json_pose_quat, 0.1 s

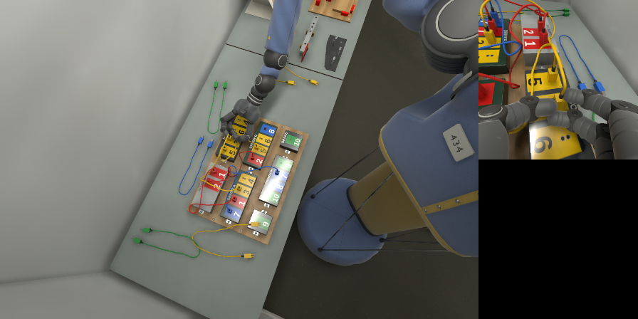R 515 -482 919, 69 30 -66, 48 -87 12, 0, tips 0 -13 158, 15 15 166, -15 -4 155. Base. Camera 607 -16 2005, -8 -31 -95, -92 38 -5
{"arm": {"position": [0.515, -0.482, 0.919], "rotation": [0.052, -0.875, -0.250, -0.411], "gripper": 0.000, "thumb": [0.000, -0.013, 0.158], "index": [0.015, 0.015, 0.166], "middle": [-0.015, -0.004, 0.155]}, "base": [0.000, 0.000, 0.000]}

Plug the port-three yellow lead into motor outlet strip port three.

{"arm": {"position": [0.515, -0.481, 0.915], "rotation": [0.053, -0.877, -0.250, -0.406], "thumb": [0.000, 0.005, 0.145], "index": [0.015, -0.013, 0.148], "middle": [-0.015, -0.009, 0.151]}}
